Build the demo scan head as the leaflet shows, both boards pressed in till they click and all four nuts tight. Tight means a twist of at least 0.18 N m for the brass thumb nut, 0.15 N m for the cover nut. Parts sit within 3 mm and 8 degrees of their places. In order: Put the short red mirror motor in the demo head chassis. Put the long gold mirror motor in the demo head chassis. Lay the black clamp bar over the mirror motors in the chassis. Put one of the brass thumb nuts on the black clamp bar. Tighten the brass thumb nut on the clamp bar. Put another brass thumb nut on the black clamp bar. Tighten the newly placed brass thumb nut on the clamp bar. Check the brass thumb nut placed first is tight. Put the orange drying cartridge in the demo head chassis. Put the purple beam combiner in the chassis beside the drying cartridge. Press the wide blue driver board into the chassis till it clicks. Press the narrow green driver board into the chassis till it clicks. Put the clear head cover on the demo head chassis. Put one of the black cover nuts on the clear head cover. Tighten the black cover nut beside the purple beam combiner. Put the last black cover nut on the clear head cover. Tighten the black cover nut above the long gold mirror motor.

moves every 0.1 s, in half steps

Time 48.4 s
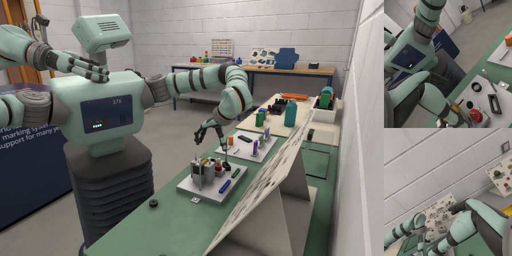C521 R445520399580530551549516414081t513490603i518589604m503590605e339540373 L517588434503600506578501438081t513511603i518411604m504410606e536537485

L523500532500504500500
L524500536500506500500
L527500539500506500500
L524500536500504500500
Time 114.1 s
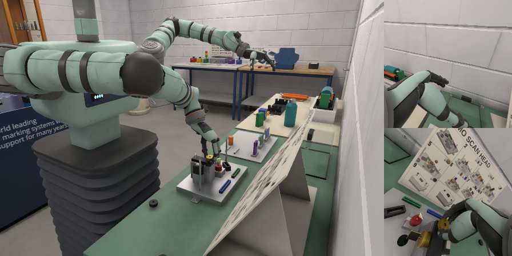C521 R514592421500600501560501420019t512524604i520555605m505555605e474520374 L574535501511564424401500485081t513509604i518414605m504412605e478492557

hold
hold
Rt501506499i499496499m500496499
Rt500502500i500499500m500499500
Rt499500500i500501500m500501500
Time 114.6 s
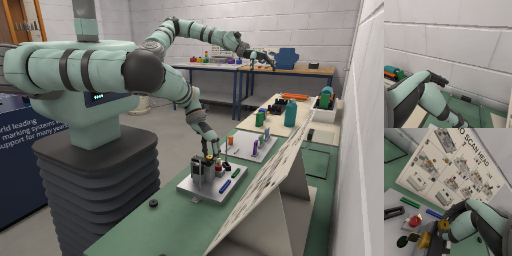C521 R514592421500600501559501420020t512523605i521556606m505556606e474519376 L573535501511564424401500485081t513509604i518414605m504412605e478492557

Rt500499500i500502500m500502500
Rt500498500i500502500m500502500
Rt500498500i500503500m500502500
Rt500494500i500506500m500506500
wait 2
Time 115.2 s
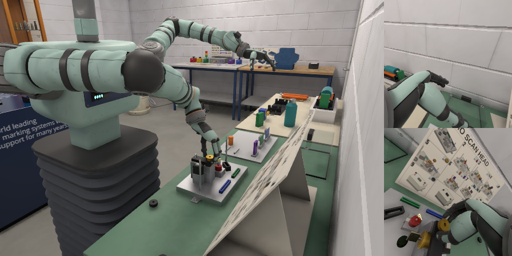C521 R514592421500600501559501420031t512518605i521562606m505562606e474519376 L573535501511564424401500485081t513509604i518414605m504412605e478492557

hold
Rt501499500
Ri499500500
R497496499500490500500
R497498499500452500500
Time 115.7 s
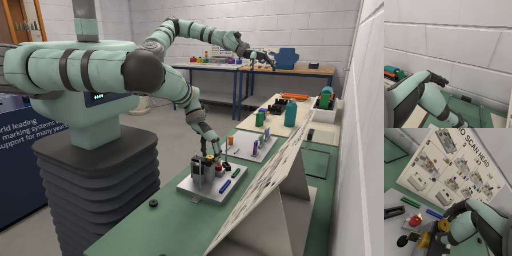C521 R514592421500600501562501421035t513516605i520563606m505563606e474519375 L573535501511564424401500485081t513509604i518414605m504412605e478492557

R496498500500416500500
R493496498502402499500
R493498498502398499500e466522414
R495498498502396499500
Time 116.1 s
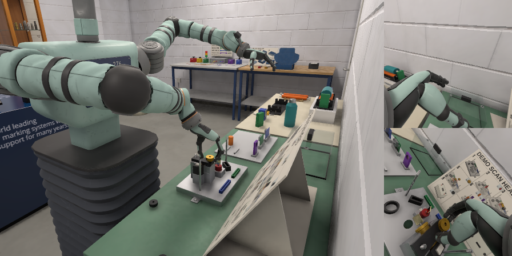C521 R513592421499600500598501479035t513516605i520563606m505563606e469525357 L573535501511564424401500485081t513509604i518414605m504412605e478492557

R497496497502398499500
R499496496502396499500
R499498498502398499500e482470468
R499498498502410499500
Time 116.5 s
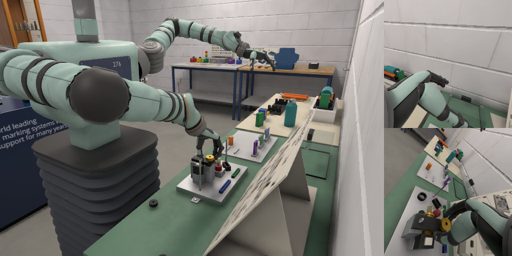C521 R513593421498600499584502554035t513516605i520563606m505563606e462523346 L573534501511564424401500485081t513509604i518414605m504412605e478492557

R501494497502420499500
R503494497502422499500e500516500
R504494499502416499500e496572500
R499496498503408501500
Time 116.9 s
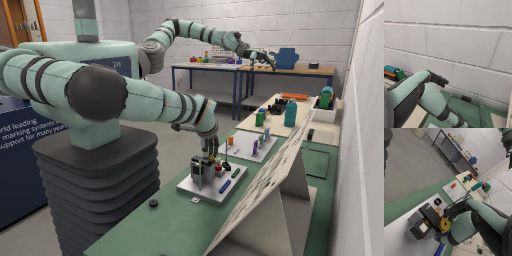C521 R514593420499600498544502590035t513516605i520563606m505563606e462526346 L573535501511564424401500485081t513509604i518414605m504412605e478492557

R499496498503402501500
R499496503502398499500
R498498505500398500500
R498498505498398501500
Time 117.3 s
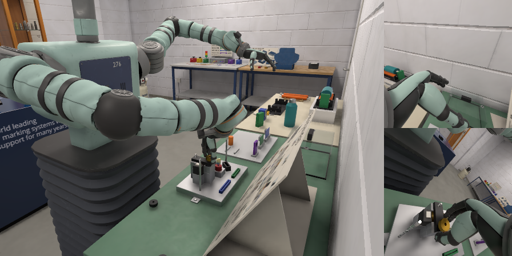C521 R514592420500600500462500592035t513516605i520563606m505563606e467536359 L573535501511564424401500485081t513509604i518414605m504412605e477492557

R497496503497398499500e539486611
R496498501497410499500
R496496500497450499500
R496496500497484499500
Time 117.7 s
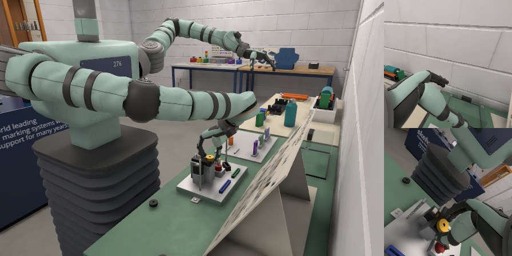C521 R514592421500600501416499554035t513516605i520563606m505563606e473534377 L574535502511564424401500485081t513509604i518414605m504412605e477492557

R497498497
hold
hold
hold
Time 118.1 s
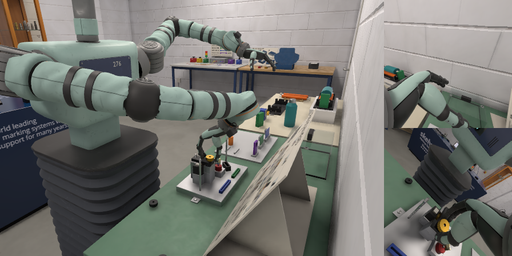C521 R514592421500600500415500553035t513516605i520563606m505563606e473534378 L573535501511564424401500485081t513509604i518414605m504412605e477492557

Rt500505500i500496500m500495500
Rt500506500i500495500m500494500
Rt500506500i500495500m500494500
Rt500505500i500494500m500494500
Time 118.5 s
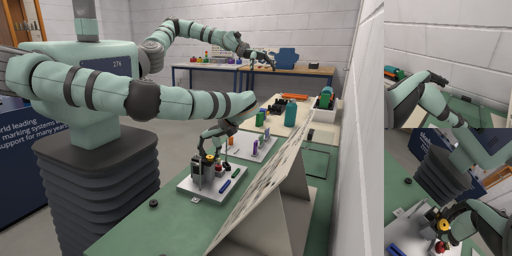C521 R514592421500600499415500553025t513521605i520559606m505558606e473534378 L573535501511564424401500485081t513509604i518414605m504412605e477492557

Rt500505500i500494500m500494500
Rt500500499i500494500m500494500
Rt500502499i500498499m500498499
Rt500507498i500497499m500497498
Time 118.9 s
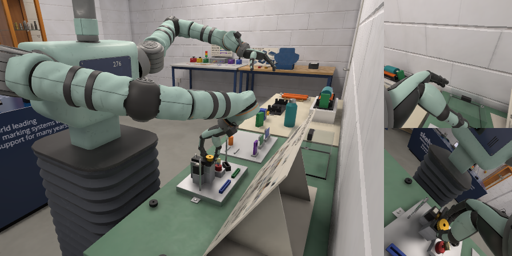C521 R514592421500600500415500553021t513521605i520555606m505554606e473534378 L573535501511564424401500485081t513509604i518414605m504412605e477492557

Rt501512497i499496498m500496497
Rt501514497i499494499m500495498
R497496499500514500500i499494498
R497496497499552498500t501512497e488514445
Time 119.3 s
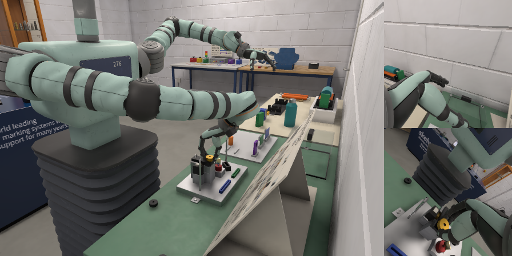C521 R514592421500600499416500554019t513523604i520555606m505554605e473534376 L574535501511564424401500485081t513509604i518414605m504412605e478492557

R497496497499586498500t501511497
R498496494500600500500
R498496494502602499500
R496496495502602499500e462486416
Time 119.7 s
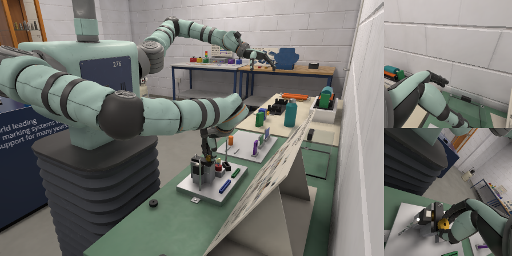C521 R514593421500600498465502594019t512524604i520555605m505555606e466537356 L573534501511564424401500485081t513509604i518414605m504412605e477492557

R494496496502602499500
R494496496500602500500
R494496496502598499500
R491498499502590499500t503510497i499493498m500493497e495462487
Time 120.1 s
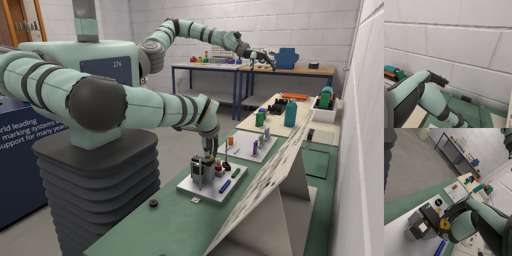C521 R514593421499600498549502587019t512524604i520556605m505555606e462525345 L574535501511564424401500485081t513509604i518414605m504412605e478492557

R489498500502586499500e493512492
R492496501502590499500e500532506
R494496502500598500500
R494496502499602498500
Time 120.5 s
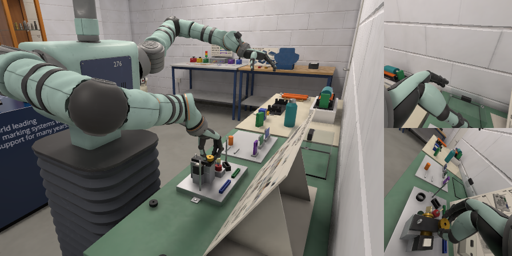C521 R513593421497600500593502536018t512525604i521556605m505556606e462529346 L574535501511564424401500485081t513509604i518414605m504412605e477492557

R493496505499604498500
R495496504497604499500
R497496503497602499500e542486585
R499496503497602499500
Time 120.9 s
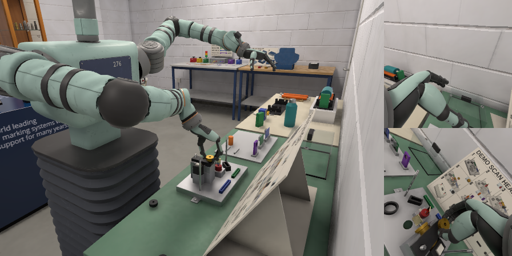C521 R513593421499600502591502459018t513525604i521556605m505555605e469530360 L574535501511564424401500485081t513509604i518414605m504412605e477492557

R499498503498600501500e536442602
R499496503498572501500e525432585
R498494501497532499500
hold
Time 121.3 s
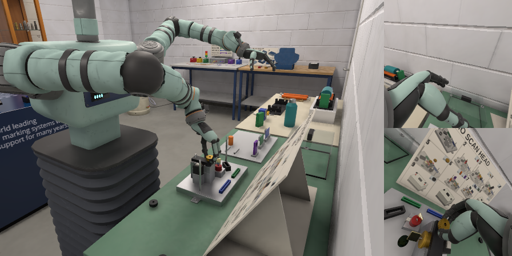C521 R514593421500600502559501420018t512524604i521555605m505555605e474520375 L573535501511564424401500485081t513509604i518414605m504412605e478492557

Rt504510498i498493498
R498496501t503509498i498493499
Rt501504499i499497499m500497499
Rt499500500i501500500m500501500
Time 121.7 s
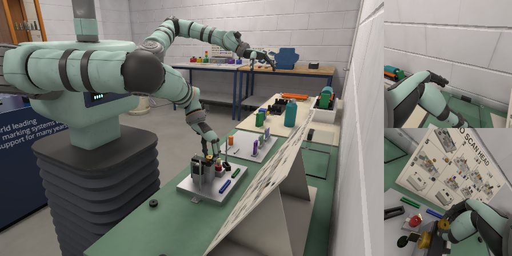C521 R514593421500600501559501419019t513523604i520556605m505555605e474519376 L573535501511564424401500485081t513509604i518414605m504412605e478492557

Rt499499500i501501500m500502500
Rt500499500i500502500m500502500
Rt500498500i500502500m500502500
Rt500496500i500504500m500504500
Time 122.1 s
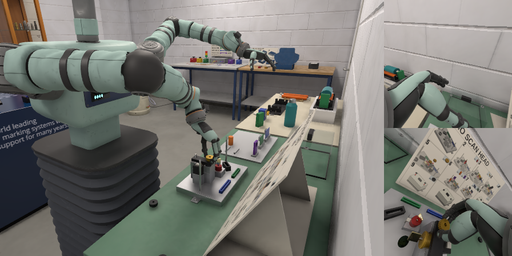C521 R514592421500600501559501419024t512522604i521558605m505558606e474519376 L573535501511564424401500485081t513509604i518414605m504412605e478492557

Rt500494500i500505500m500507500
Rm500505500
hold
hold
hold
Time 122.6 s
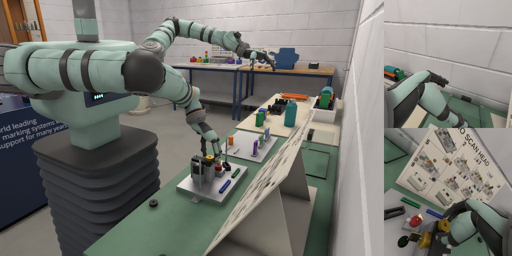C521 R514592421500600501559501419034t512516604i520563605m505564606e474519376 L573535501511564424401500485081t513509604i518414605m504412605e478492557

R497496499500498500500t501499500
R496498500500468500500
R496498500500428500500
R496496500500406500500
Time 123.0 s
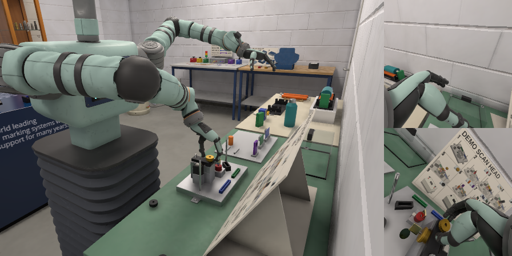C521 R514592422499600501584501446035t513516604i520563605m505564606e473522369 L574535501511564424401500485081t513509604i518414605m504412605e478492557

R495496498502398499500
R494498496502398499500e462518416
R494498496502398499500
R496498500502396499500
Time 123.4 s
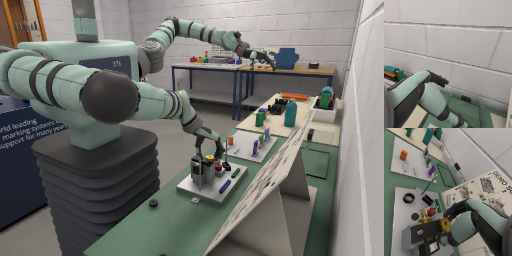C521 R513593421498600500598502520035t513516604i520563605m505564606e465526351 L573534501511564424401500485081t513509604i518414605m504412605e478492557

R497498499502396499500
R499496496502406499500
R500496496503416501500e506448504
R503494497502422499500e503484503
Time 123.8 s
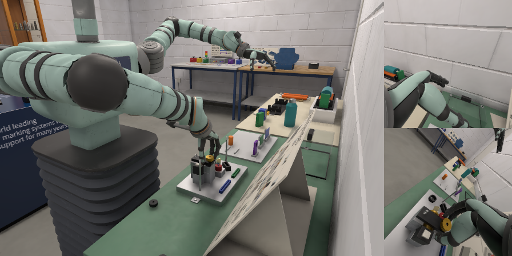C521 R513593420499600498562503578035t513516604i520563605m505564606e463519346 L573535501511564424401500485081t513509604i518414605m504412605e478492557

R506494498502418499500e495558498
R501496497503408501500
R499496498503400501500
R500496500502398499500
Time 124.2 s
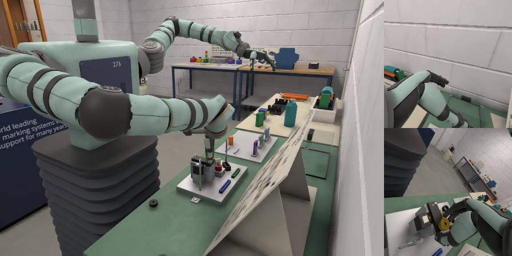C521 R514592420499600499496501600035t513516604i520563605m505564606e463532349 L573534501511564424401500485081t513509604i518414605m504412605e478492557

R499498503500398500500
R498498505500398500500
R498496505499398498500e540492607
R497496503497402499500
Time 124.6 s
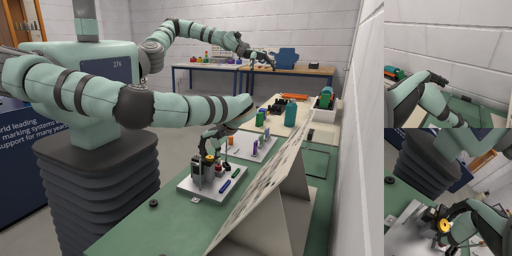C521 R514593421500600501434499575035t513516604i520563605m505564606e471536368 L574535501511564424401500485081t513509604i518414605m504412605e477492557

R496496500496436500500
hold
R497498497497496499500
hold
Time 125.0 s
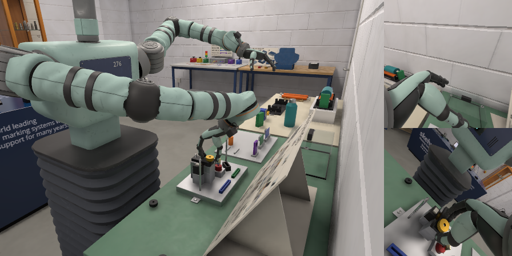C521 R514592421500600500415500553035t513516604i520563605m505564606e473535377 L573535501511564424401500485081t513509604i518414605m504412605e477492557

hold
hold
Rt500502500i500497500m500497500
Rt500505500i500495500m500494500
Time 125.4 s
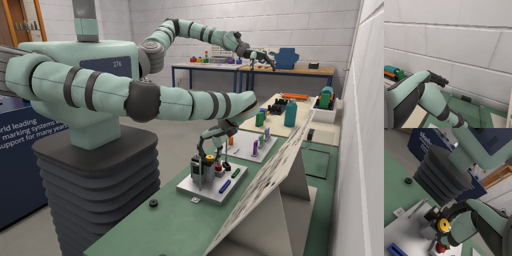C521 R514593421500600499415500553033t513516604i520561605m505562606e473535378 L573535501511564424401500485081t513509604i518414605m504412605e477492557

Ri500495500
Rt500504500i500495500m500494500
Rt500504500i500494500m500494500
Ri500494500m500494500
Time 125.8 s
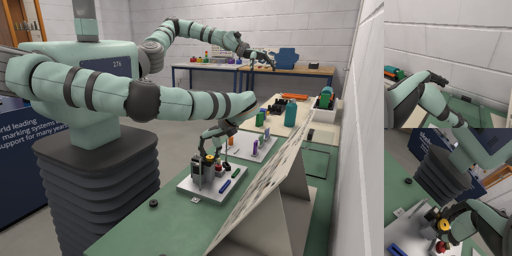C521 R514592421500600499415500553022t513521604i521556606m505555606e473535378 L573535501511564424401500485081t513509604i518414605m504412605e477492557

Rt500504500i499499500m500499500
Rt500502500i499497499m500498499
Rt500506499i499496499m500496498
Rt500510497i499493498m500494497
R497496499499504498500
R497496499499538498500t501511497i499492498m500493498
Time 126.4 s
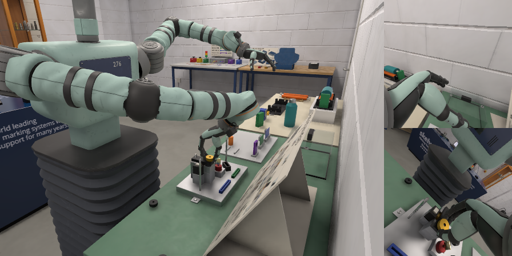C521 R514592421500600499416501554019t513523604i520555606m505554605e473535377 L573535501511564424401500485081t513509604i518414605m504412605e478492557

R497496497500580500500
R496496495500598500500t501510498m500494499
R495496493502602499500t502511497m500494498
R495498493502604499500
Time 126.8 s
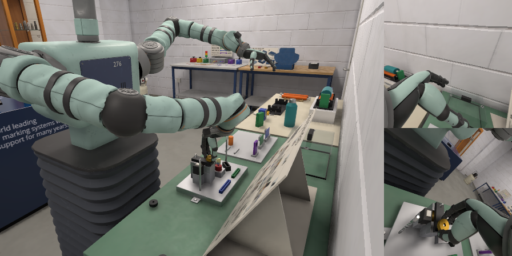C521 R514592421500600498469502595019t511523604i521554606m505554606e467536357 L573535501511564424401500485081t513509604i518414605m504412605e477492557

R496498495502604499500
R494498496500602500500t504510498m500492497
R495498498500598500500
R493498498502594499500e496452484
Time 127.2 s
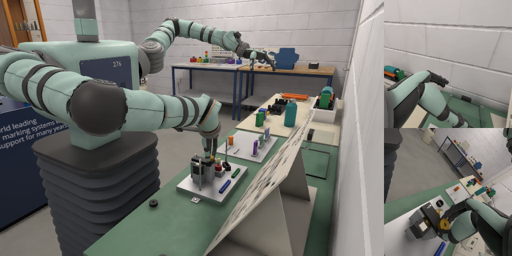C521 R514593421499600498544503590019t513523604i521554606m506555606e462527346 L573535501511564424401500485081t513509604i518414605m504412605e478492557

R491498499502590499500e491504488
R491498499500592500500
R492498501499598498500
R492498501501602497500
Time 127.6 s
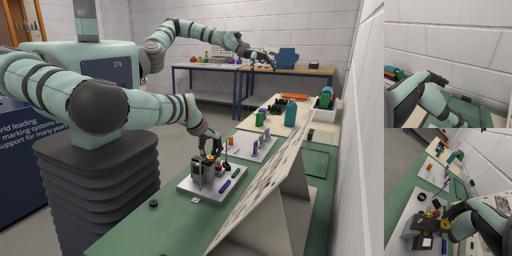C521 R514593421498600499592503539018t513524604i521555606m506556606e462529346 L574535501511564424401500485081t513509604i518414605m504412605e477492557

R493498503501602497500
R494498502497602499500
R497498503498604501500e542490585
R497498503498602501500
